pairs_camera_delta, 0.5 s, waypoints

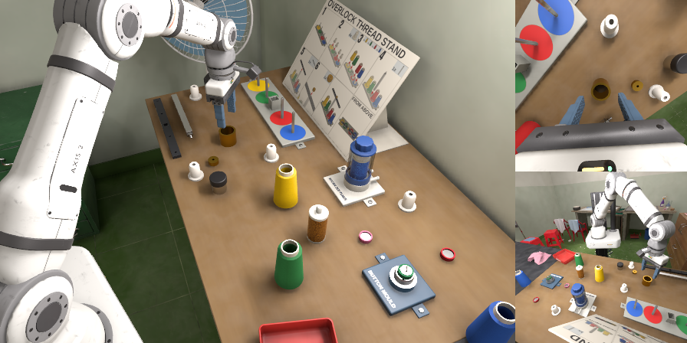R -82 -149 1041, 3 72 69, -32 66 -68, 62. Camera 701, -4 -72 -69

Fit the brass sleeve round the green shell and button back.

position x=-1 y=+41 z=+41 rotation rx=+0.4 ry=+0.0 rz=+0.0
